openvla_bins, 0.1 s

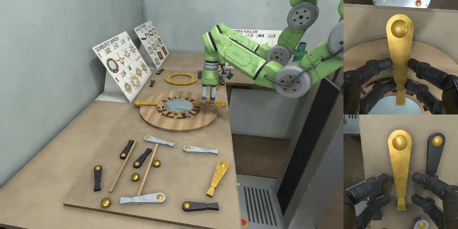R 245 -201 1194, 0 86 52, -99 -6 10, 32, tips 18 -24 146, 18 24 146, -18 24 146, -18 -24 147. L 154 -55 906, 0 86 52, -15 51 -85, 19, tips 19 16 146, 18 -19 146, -18 -14 145, -18 14 145. Base. Camera 1304, 0 -85 -52

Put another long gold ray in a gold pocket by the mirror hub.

128 128 128 128 128 128 64 128 128 128 128 128 128 128 128 128 128 128 128 128 130 130 128 128 128 9 128 128 128 128 128 128 128 128 128 128 128 128 128 128 128
